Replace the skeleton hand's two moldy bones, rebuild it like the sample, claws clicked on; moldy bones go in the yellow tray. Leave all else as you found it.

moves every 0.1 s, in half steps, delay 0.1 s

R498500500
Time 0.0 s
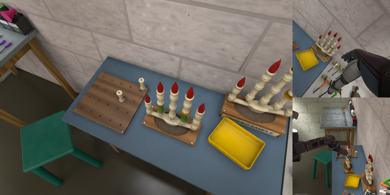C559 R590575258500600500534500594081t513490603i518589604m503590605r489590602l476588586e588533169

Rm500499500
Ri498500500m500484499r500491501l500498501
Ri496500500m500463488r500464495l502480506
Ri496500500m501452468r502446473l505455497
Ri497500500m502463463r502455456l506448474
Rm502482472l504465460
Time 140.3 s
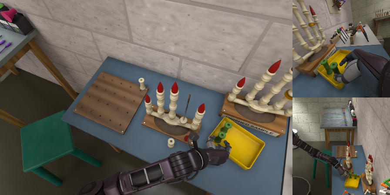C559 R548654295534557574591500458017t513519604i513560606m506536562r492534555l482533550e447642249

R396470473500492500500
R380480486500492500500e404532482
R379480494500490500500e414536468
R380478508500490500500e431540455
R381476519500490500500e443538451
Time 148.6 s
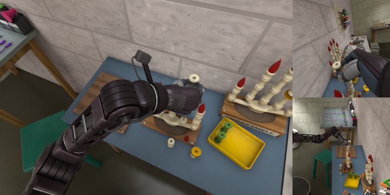C559 R519592312535557574590500457005t514526604i513550605m506538552r491536547l482535543e434612269

R498512497
hold
Rt499511496
hold
hold
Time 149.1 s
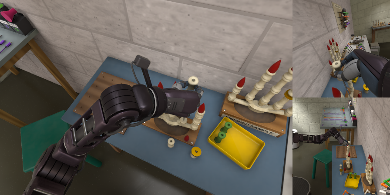C559 R519594312536557574590500457005t516526604i514550605m506538552r491536547l482535543e434613269

R500492500
R498480501
R498480501
hold
hold
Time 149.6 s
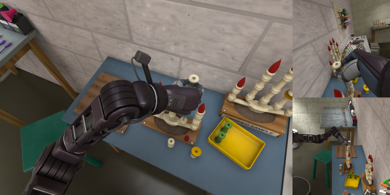C559 R519591313535557574590500457005t514526604i513550605m506538552r491536547l482535543e434611269

R498498497
hold
R498498497
hold
hold
hold
R498496497
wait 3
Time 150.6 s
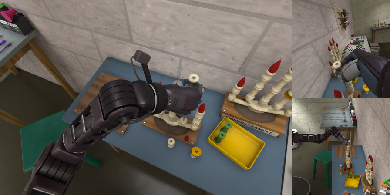C559 R519591312535557574590500457005t514526604i513550605m506538552r491536547l482535543e434611269

R498502497500502500500
R499506496500504500500
R499510496t500512497
R499512498
R499514498
R499512498
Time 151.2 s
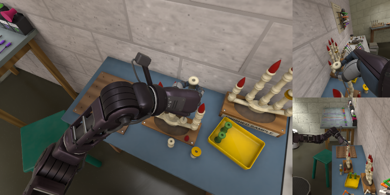C559 R519594312537557573589500455005t513526604i513550605m506538552r491536547l482535543e434613269

R498506497
hold
hold
hold
R499514498
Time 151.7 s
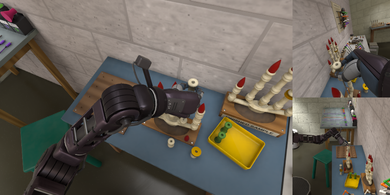C559 R519595312537557573589500455005t513526604i513550605m506538552r491536547l482535543e433613269

R499532498
R499560498
R496582498
R498596497
R498600497
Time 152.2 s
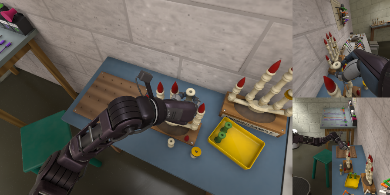C559 R519611312537557573589500455005t513526604i513550605m506538552r491536547l482535543e431624264

R498600497
R498598497
R499586498
R499568498
R498546497
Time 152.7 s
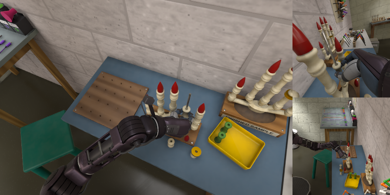C559 R519634312537558573589500455005t513526604i513550605m506538552r491536547l482535543e428636257

R498526497
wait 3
R499500498t500506498i501495498
Rt499500500i500499500
Rt500498500i500502500
Rt500496500i500504500
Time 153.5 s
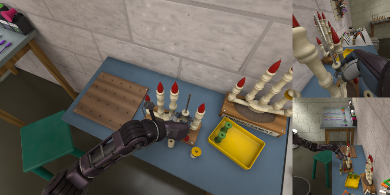C559 R519638312537557573589500455007t513524604i513551605m506538552r491536547l482535543e428638256

Rt500493500i500509500m500500502r500500501l500500501
Rt499493500i499508500m500499506r500500503l501498504
Rt499497500m500499507r500499503l500499503
Rm500499506r500498506l501498505
Rt500501500m499500504r500499503l500500503
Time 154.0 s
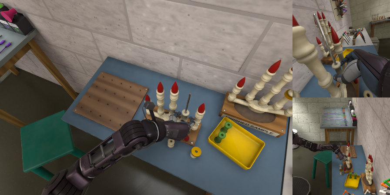C559 R519638312537558573589500455017t512518604i513560605m506536559r491535551l482534546e428638256

Rm499500503r500500503l500500501
Rr500500502l500500501
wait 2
R492498484r500500501l500500501
R484498469e496526479
R481500453e502546460
